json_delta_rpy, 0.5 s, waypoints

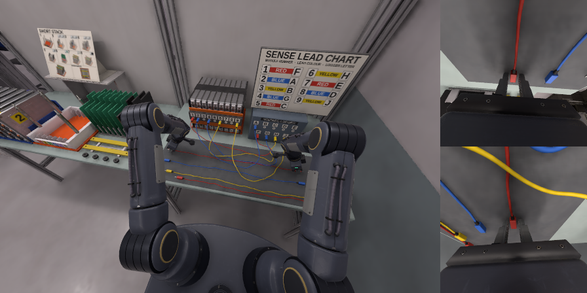R 547 -320 16, 0 -48 -87, 100 -1 0, 22. L 545 424 16, 0 48 -88, -100 0 0, 22. Base. Camera 50 16 717, 63 13 -77, 20 -98 0

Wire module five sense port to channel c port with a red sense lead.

{"right": {"position": {"x": -0.1, "y": 0.1, "z": -0.6}, "rotation": {"roll": 0.1, "pitch": -0.4, "yaw": 0.0}, "grip": 0.00}, "left": {"position": {"x": 0.3, "y": -0.9, "z": -0.9}, "grip": 0.00}, "base": {"forward": 0.1, "left": 0.0, "turn_left": 0.0}}
